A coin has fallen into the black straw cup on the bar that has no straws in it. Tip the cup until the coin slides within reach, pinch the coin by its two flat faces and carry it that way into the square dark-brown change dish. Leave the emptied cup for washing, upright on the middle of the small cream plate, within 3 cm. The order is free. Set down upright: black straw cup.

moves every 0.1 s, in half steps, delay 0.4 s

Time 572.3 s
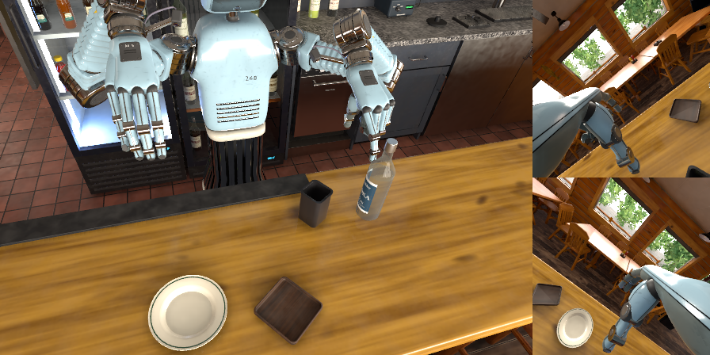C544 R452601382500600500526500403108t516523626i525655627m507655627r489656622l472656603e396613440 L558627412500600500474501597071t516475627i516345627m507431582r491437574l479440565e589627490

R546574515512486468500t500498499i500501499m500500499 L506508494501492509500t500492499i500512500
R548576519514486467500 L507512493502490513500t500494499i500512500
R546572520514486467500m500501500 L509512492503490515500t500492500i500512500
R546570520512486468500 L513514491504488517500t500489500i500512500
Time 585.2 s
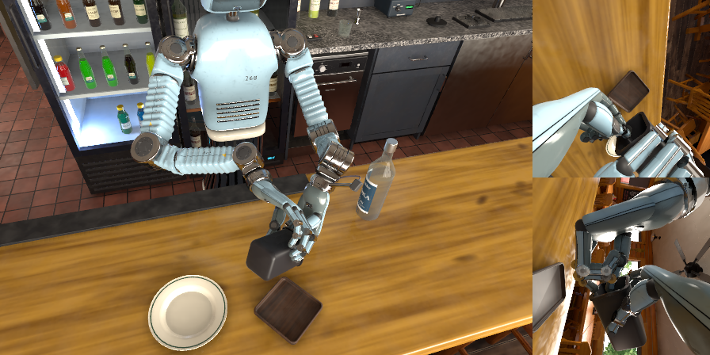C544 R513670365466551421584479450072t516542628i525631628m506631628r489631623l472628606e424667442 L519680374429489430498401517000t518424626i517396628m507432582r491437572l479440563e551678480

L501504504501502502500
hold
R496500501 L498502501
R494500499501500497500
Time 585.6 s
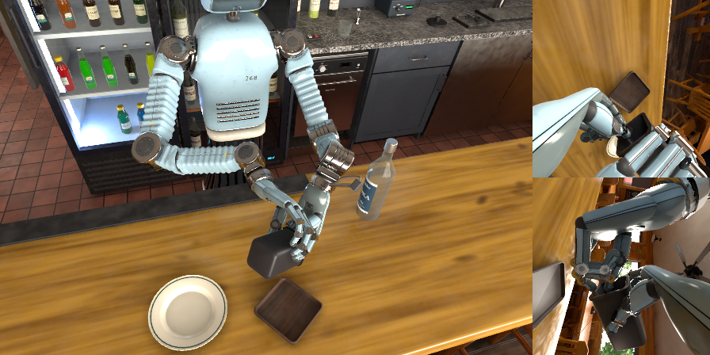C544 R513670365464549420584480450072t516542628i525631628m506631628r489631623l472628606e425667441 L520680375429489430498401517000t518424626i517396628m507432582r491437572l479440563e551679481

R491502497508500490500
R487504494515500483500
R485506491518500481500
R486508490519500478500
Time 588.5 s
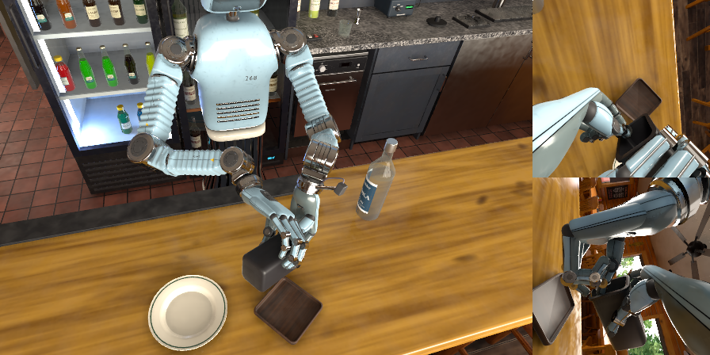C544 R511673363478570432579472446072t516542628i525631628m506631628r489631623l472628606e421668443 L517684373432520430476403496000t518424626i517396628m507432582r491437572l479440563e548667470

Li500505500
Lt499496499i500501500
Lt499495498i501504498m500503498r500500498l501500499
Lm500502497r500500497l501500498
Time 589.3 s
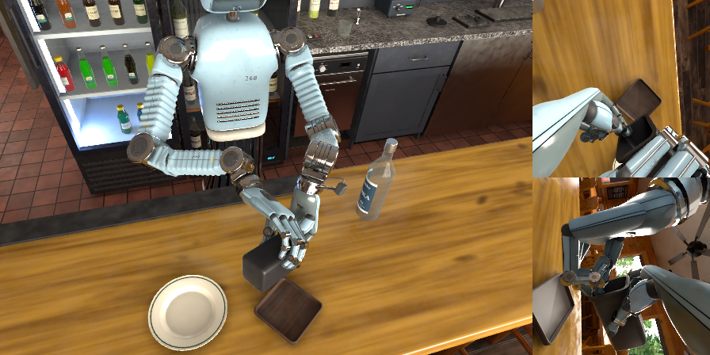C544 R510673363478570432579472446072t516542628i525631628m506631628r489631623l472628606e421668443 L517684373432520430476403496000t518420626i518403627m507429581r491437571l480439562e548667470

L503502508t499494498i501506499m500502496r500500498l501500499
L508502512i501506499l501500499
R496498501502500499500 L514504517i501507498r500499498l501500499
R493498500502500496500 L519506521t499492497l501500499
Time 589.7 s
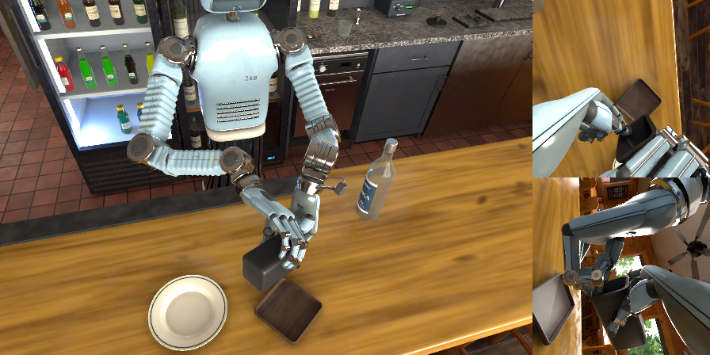C544 R510673363478570432579472446072t516542628i525631628m506631628r489631623l472628606e421668443 L517684373432520430476403496000t518419626i518404627m506429581r490437568l479439559e548667470

R482498498507502488500 L522510522499504496500i501508498m501502496l501500499
R468502495515504478500 L519512518498510489500t499491497r500500499l501500499
R457502490520506468500 L509514511495518482500i501509498m501501496r500500498
R449502488522506461500 L501516502495528474500t499490496i501509497l501500499
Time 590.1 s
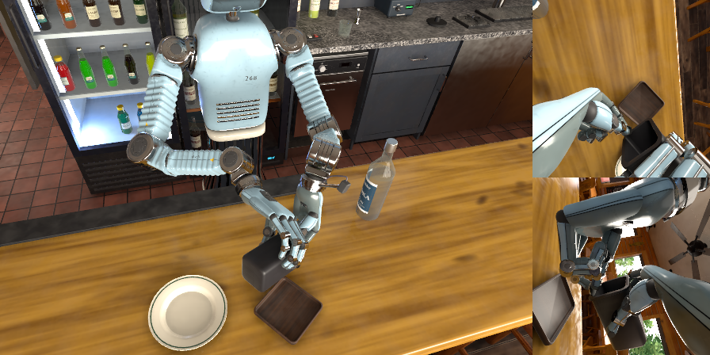C544 R510673362478571433579472445072t516542628i525631628m506631628r489631623l472628606e421668443 L520684376432521430475403495000t518419626i518405627m506429580r491437566l479439558e549668472

R443504487526506459500 L497516495495532470500t500488495i502512497
R442504485526508459500e470508513 L496514491494532468500
R444504484526508459500 L496514491494534466500t499488495i502514496m500501496r499499499l501500499
R444504484526508459500 L498512489494534466500
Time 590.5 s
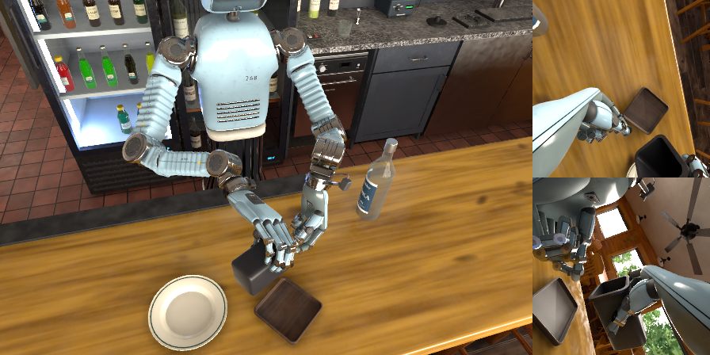C544 R504674361491581442571465439072t516542628i525631628m506631628r489631623l472628606e417670445 L524688379427526437465406501000t518418626i518405627m507428579r491437565l479439557e553670475

R442506485526508459500 L498512487494534468500t499487494i502515495r499499498
R442508485526508459500 L497510485494532468500e511480495
R442508485526508459500 L496508483492532467500
R441508486526506459500 L496506483492534467500t499486494i503517495l501500499
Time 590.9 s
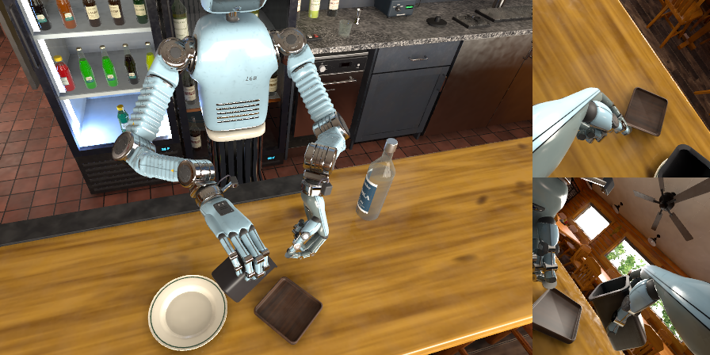C544 R493675358516590460555458428072t516542628i525631628m506631628r489631623l472628606e408672448 L523692378422543455445418516000t518418626i518405627m507428579r491437564l479439556e554667473

R438510486527506461500 L496506483494534468500
R437512484527508461500 L497504481494532468500t499484493i503518494r500499498l500500498
R434514484526508459500 L496504479495532467500
R434514484526508459500 L495500477492534467500t500483492i502519492m501501496
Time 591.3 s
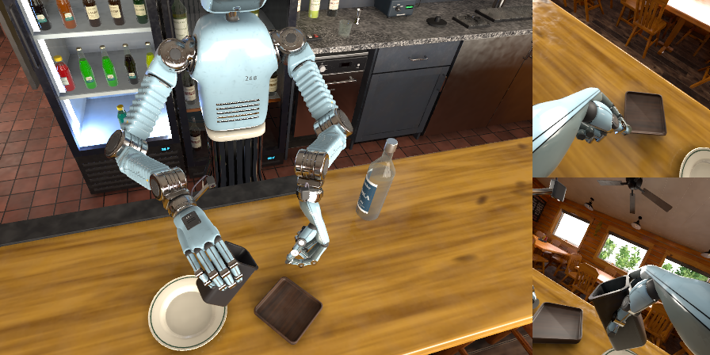C544 R482677356543587477537460416072t516542628i525631628m506631628r489631623l472628606e401674453 L523695375426561473433435536000t518417625i518405627m507429579r490437563l479439555e555662471

R435512485526508459500 L492500477492534467500
R438514486524506460500 L491500475494532468500t502484493i497518492m501501496r500500499l501499499
R446524487521506467500t501518500r499496499 L491498475494532468500
R460536490517506475500 L490496473492532467500t504482491i504521491m501501496
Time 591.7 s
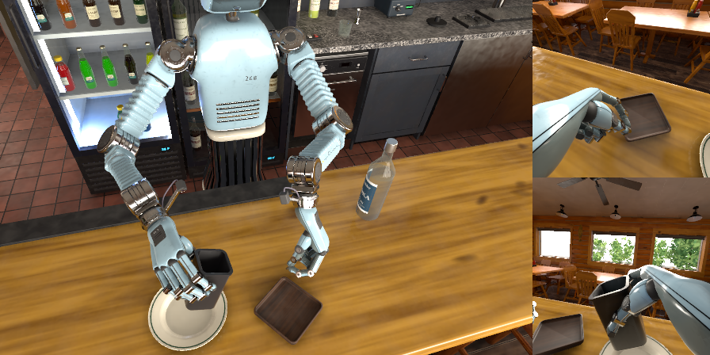C544 R470679353567573490521469407072t516542628i525631628m506631628r489631623l472628606e395673456 L524697371438577488432454557000t517416625i526408627m506427579r491436561l479439554e553659468

R475544495510504486500 L487494473492534467500
R489542498504500495500 L485496474494534468500t504481491i503522490m501501496r499499499l500500499
R494532499 L486494471494532468500m501501496
R497520499 L483494471494532468500i505523489r499500499
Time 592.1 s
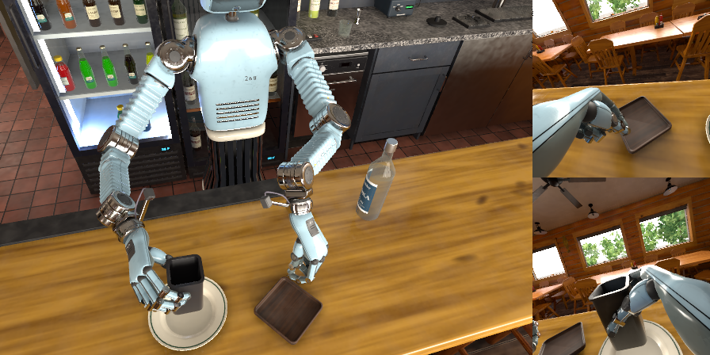C544 R459682350585553498509481402072t516542628i525631628m506631628r488632623l472628606e393675459 L523697366458591498440474575000t516417625i520406627m506427578r491436560l479438553e550655465

R497508499 L480496473493532471500t503480490i504524489r500500499
L480506477492528474500
L485518484494520480500t503479489i505525488r500499499l501500499
L490534492498510489500
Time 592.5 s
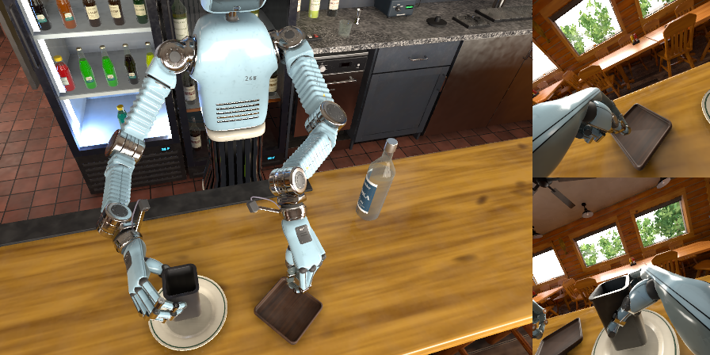C544 R457690350587549499508484402073t516542628i524631628m506631628r488632622l472628606e397679460 L522696359481598502457490590000t517417625i519406628m506428579r490435559l478438552e546651462

L496538498498504497500
R497500499501500497500 L497530499e505510504
L498516501
R496500501500500500500 L498506501
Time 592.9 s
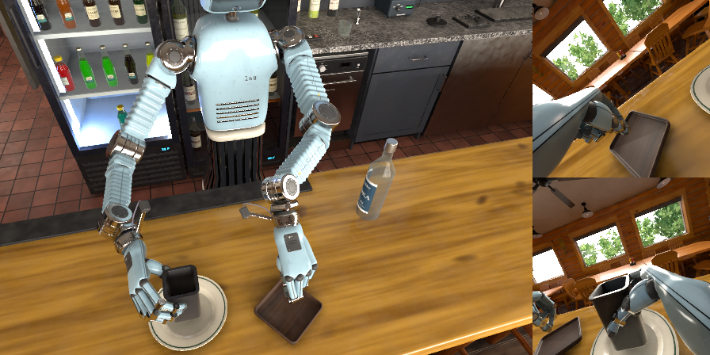C544 R457690350587550499508484402073t516542628i524631628m506631628r488632622l472628606e398679460 L519699355499600500474500597000t517417625i518406628m506429579r490435559l479438552e542650460

hold
hold
hold
R498510501 L497506499
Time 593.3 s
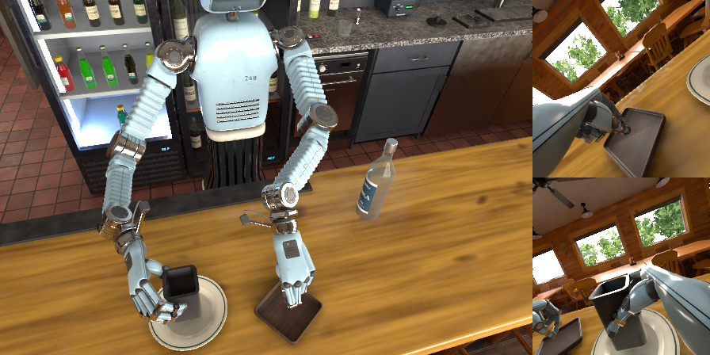C544 R457690350587549499508484402073t516542628i524631628m506631628r488632622l472628606e398679460 L519704355500600499475501597000t517417625i518406627m506429579r490435558l479438551e540652461

R498522501499500498500 L497512499502500499500
R496528501499500496500 L496516501
R496528501 L496516501
R497522499 L497514502
R497514499 L498508501500498500500
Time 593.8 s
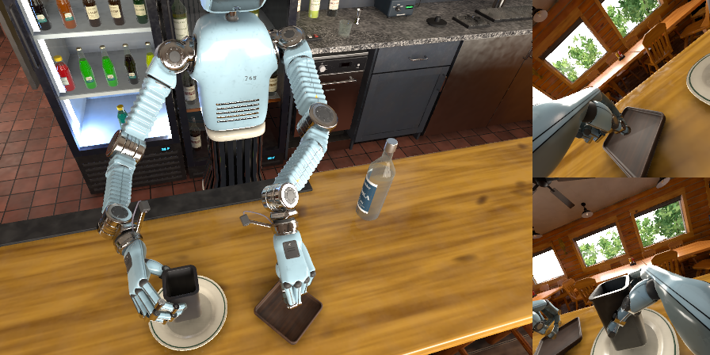C544 R457691350587549499508484402073t516542628i524631628m506631628r488632622l472628606e398680460 L519705355500600499475501597000t517417625i518406627m506429579r490435558l479438551e540652461

L500504500t504480490m501501496r500500499l500500499
hold
hold
Rt500513501i499485500m500492499r501496500 Lt503485493i504519491m501501497
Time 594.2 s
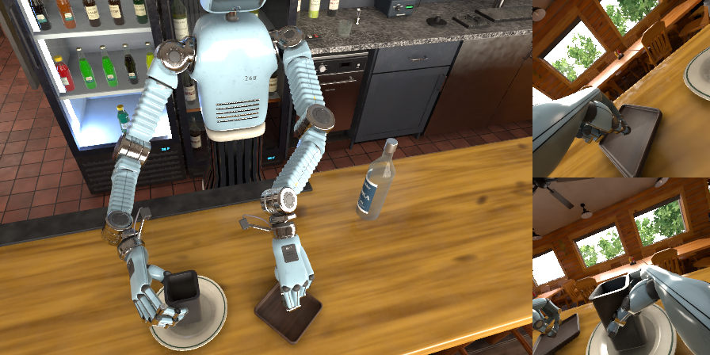C544 R457697350588547499508484402073t516542628i524631628m506631628r488632622l472628606e401682461 L519708355500600500475500597000t517417625i518406627m506429579r490435558l479438551e538653461

Rt500504501i500495501m500497500r500499500 Lt501494498i501507498m500500499
Rt500499500i500501500m500501500r500501500l500501500 Lt500501500i500499500m500500499
Rt500497499i500503500m500503500r500504500l500504500 Lt499502500i500497500m500500499
Rt500495499i500505500m500505500r500505500l500506500 Lt499502499i499495500m500501500
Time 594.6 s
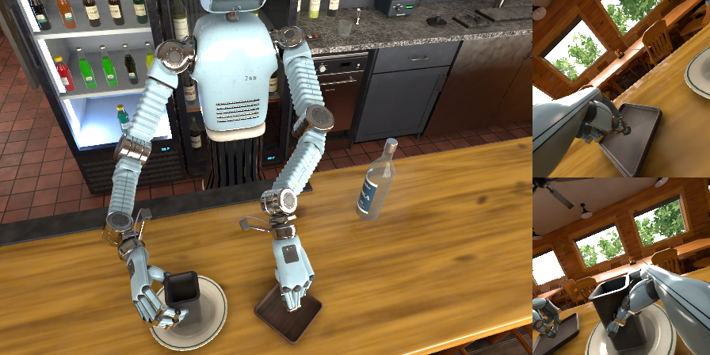C544 R457697350588547499508484402073t516542628i524631628m506631628r488632622l472628606e402682461 L519709355500600500474500597000t518417625i518406627m506429579r490435558l478438551e538653461

Rt500489500i500519499m500520499r500516499l500521500 Lt498511503i498481499m500502501r500503504l501501505
Rt500478497i500520499m500521499r500518500l500525496 Lt498517501i498480499r500501509l501501504
Rt500486498m500516499r500513500l499521493 Lt499513500i499487499r500501506l501501508
Rt500493499r500508500l500506498 Lt499508499i500497500m501500501r500500504l501500504
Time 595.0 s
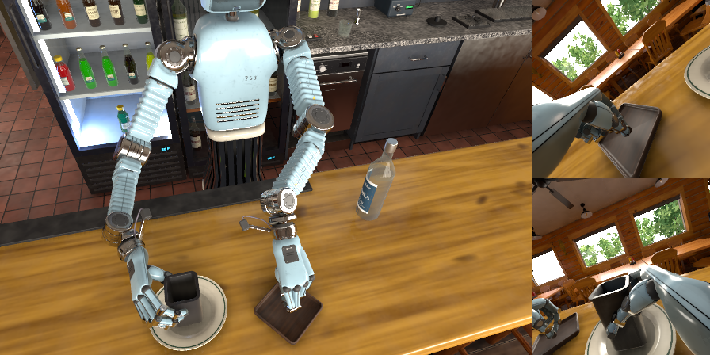C544 R457697350588548499508484402077t516540628i524634628m506633628r488633622l472629606e402682461 L519709355500600500474500597000t518420626i518404628m506428579r490435558l478438551e538653461

Lm501501501r500500503l500499504
Ll501500502
Ri501500500r501501500l500499501 Lr500500503l501500502
Lt499498499r500500503l501500502
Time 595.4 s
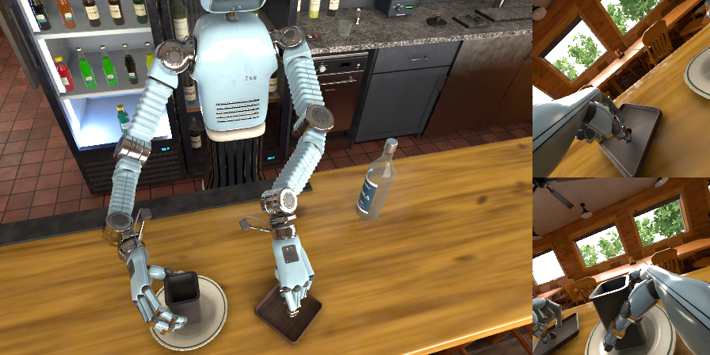C544 R457697350588548499508484402108t516522626i524654627m506654627r488652623l472657602e402682461 L519709355500600500474500597010t517434628i516385627m506430580r491437565l479439556e538653461

hold
Lr500500503l501500502
hold
hold
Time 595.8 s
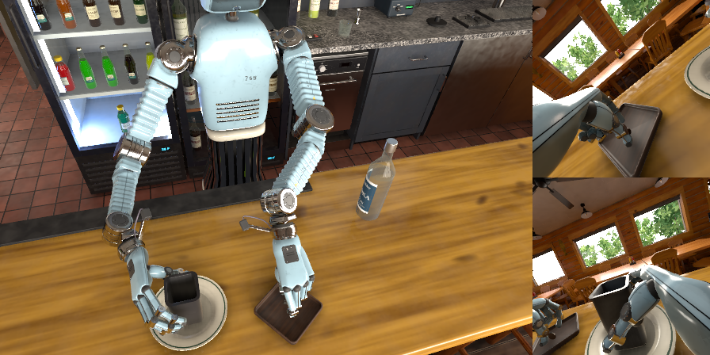C544 R457697350588548499508484402108t516522627i525655627m506655627r489656622l472656603e402682461 L519709355500600500474500597014t517438628i516385627m507430582r491437568l479439561e538653461

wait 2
L497498499
L497496499
R494502499 L497492499
R490500499 L498484497
R481494496 L499472498
R468488492 L499460503
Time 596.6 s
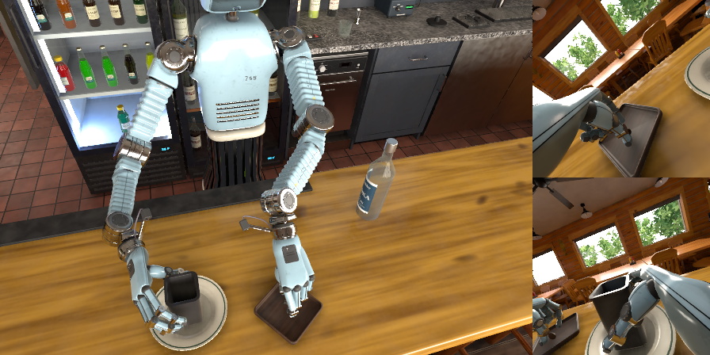C544 R457697350588548499508484402108t516522627i525655627m506655627r489656622l472655603e402682461 L519709355500600500474500597014t517438627i516385627m507430582r491437571l480439563e538653461

R459476489 L499450517
R453462488 L503442534
R446444487 L505436552
R446430487 L505434562e575480523
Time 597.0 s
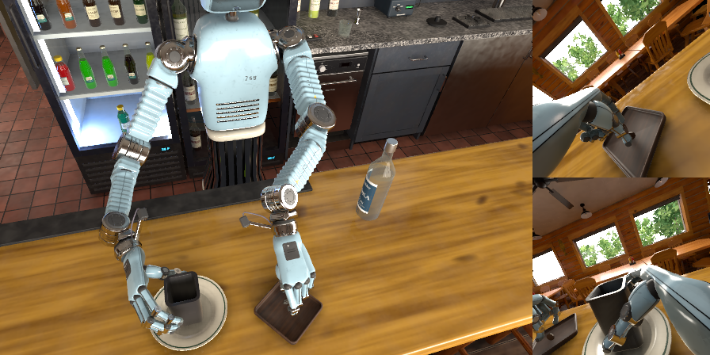C544 R454696349588548499507484402108t516522627i525655627m506655627r489656622l472655603e401682460 L519704354500600500474500597014t517438627i516385627m507430582r491437571l480439563e539652460

R449422488 L504442560
R453424488 L503452548
R465442490 L501470531
R480462494 L497488514
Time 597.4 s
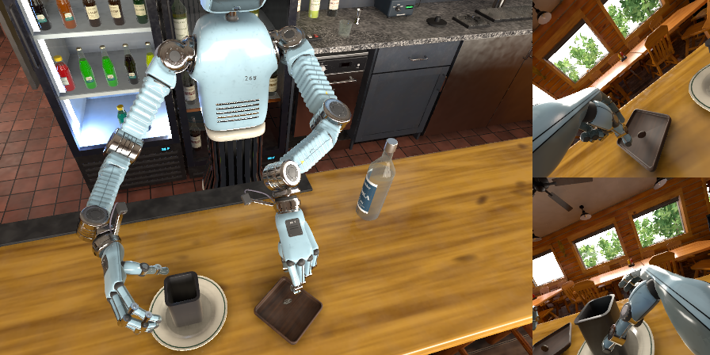C544 R444686347588548499508484402108t516522627i525655627m506655627r489656622l472655603e397677458 L520691363500600499474501597013t517438627i516385627m507430582r491437571l480439563e550650463

R489482498 L498498504
hold
hold
L497500502
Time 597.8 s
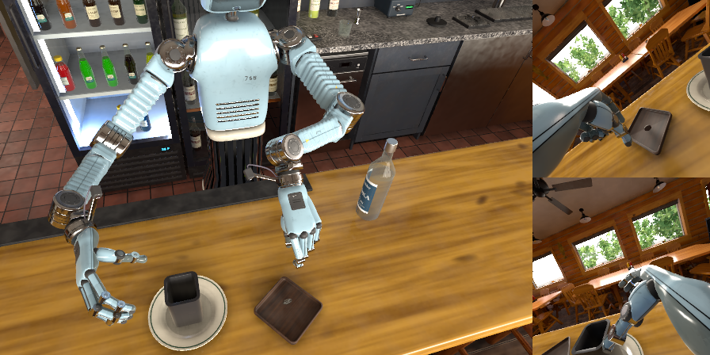C544 R436671344588548499508484402108t516522627i525655627m506655627r489656622l472655603e391669455 L522682372500600499474501597013t517438627i516385627m507430582r491437571l480439563e559646466

hold
L497502499
L495516489
L493532478
L490548466
L487560458
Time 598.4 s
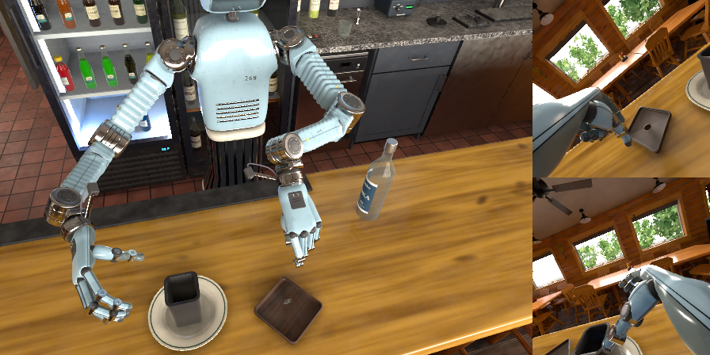C544 R435670344588548499508484402108t516522627i525655627m506655627r489656622l472655603e390667455 L521681372500600500474500597013t517438627i516385627m507430582r491437571l480439563e559646466

L489564457
L491562461
L493556471
L496548483
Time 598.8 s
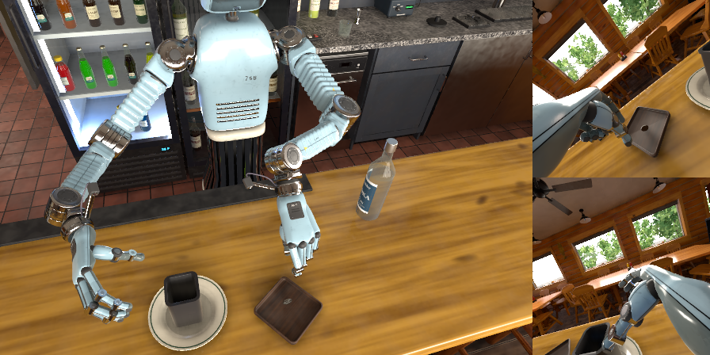C544 R435670344588548499507484402108t516522627i525655627m506655627r489656622l472655603e390667455 L521688367500600501474499597013t517438627i516385627m507430582r491437571l480439563e555648465

L497540492
L498530497
L498520504
L495512511
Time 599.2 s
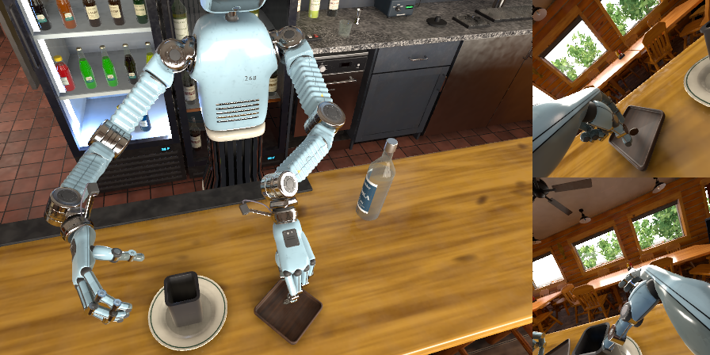C544 R435670344588548499507484402108t516522627i525655627m506655627r489656622l472655603e390667455 L519701359500600501474499597013t517438627i516385627m507430582r491437571l480439563e545652462

L495506515
L494500516
L492496517e526498507
L494492516e526496507
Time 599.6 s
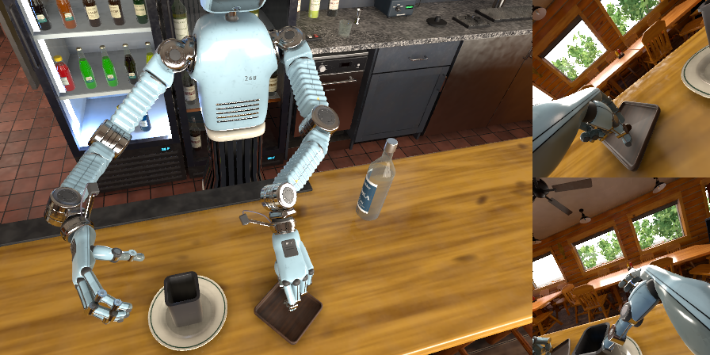C544 R435670344588548499508484402108t516522627i525655627m506655627r489656622l472655603e390667455 L519708358500600500474500597013t517438627i516385627m507430582r491437571l480439563e542655462

L494478513
L495466511
L499458513
L506452520
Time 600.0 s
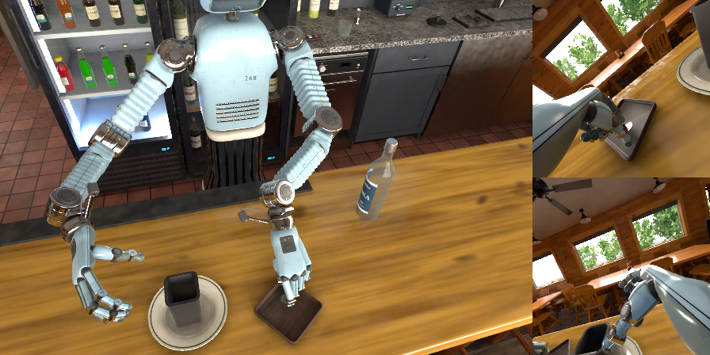C544 R435670344588548499508484402108t516522627i525655627m506655627r489656622l472655603e390667455 L518709362500600500474500597013t517438627i516385627m507430582r491437571l480439563e546656464

L518444534
L528438546
L532436553
L534438552e566472531
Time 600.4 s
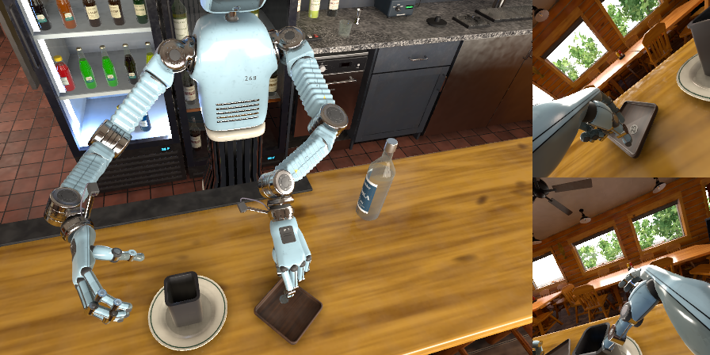C544 R435670344588547499508484402108t516522627i525655627m506655627r489656622l472655603e390667455 L518702364500600500474500597013t517438627i516385627m507430582r491437571l480439563e550654464

L527450545e554474527
L516462532e541478523
L507480517e523488513
hold
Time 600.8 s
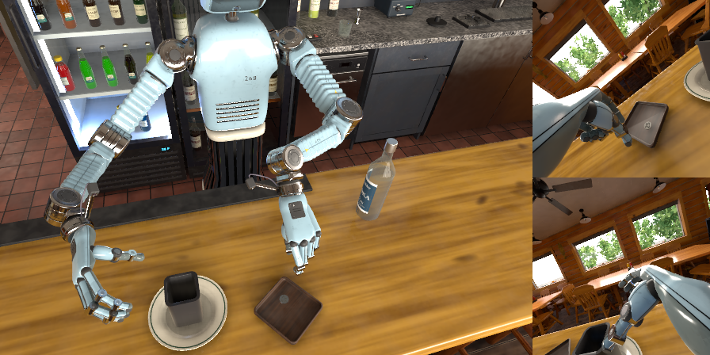C544 R435670344588547499508484402108t516522627i525655627m506655627r489656622l472655603e390667455 L523688374500600499474501597013t517438627i516385627m507430582r491437571l480439563e561651469

hold
hold
L498500501
hold
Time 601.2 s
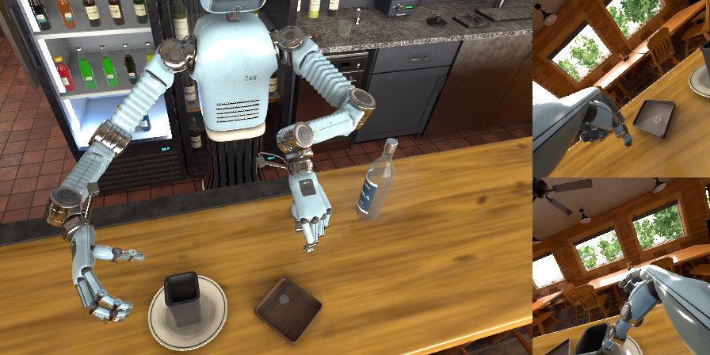C544 R435670344588547499508484402108t516522627i525655627m506655627r489656622l472655603e390667455 L528680381500600499474501597013t517438627i516385627m507430582r491437571l480439563e569646473

hold
hold
hold
hold
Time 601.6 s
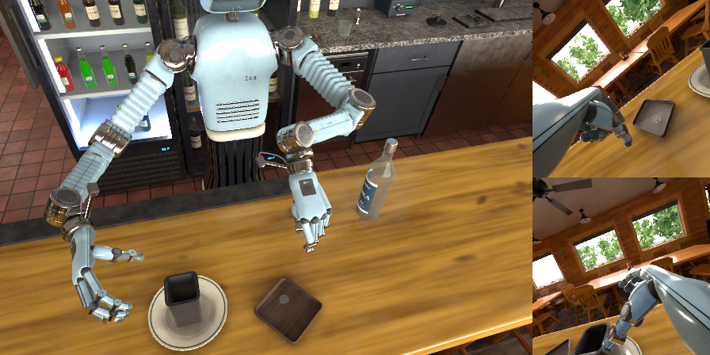C544 R435670344588548499508484402108t516522627i525655627m506655627r489656622l472655603e390667455 L528680381500600500474500597013t517438627i516385627m507430582r491437571l480439563e569646472

hold
hold
hold
hold
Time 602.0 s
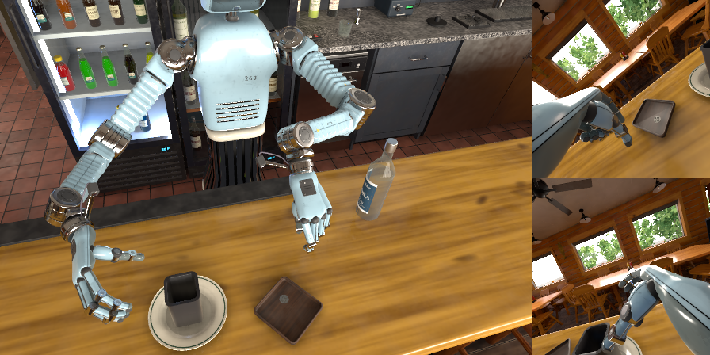C544 R435670344588548499508484402108t516522627i525655627m506655627r489656622l472655603e390667455 L528680381500600500474500597013t517438627i516385627m507430582r491437571l480439563e569646472

hold
hold
hold
hold
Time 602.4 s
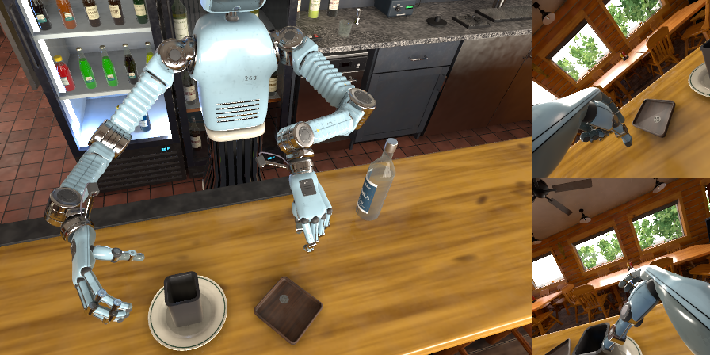C544 R435670344588548499508484402108t516522627i525655627m506655627r489656622l472655603e390667455 L528680381500600500474500597013t517438627i516385627m507430582r491437571l480439563e569646472

done
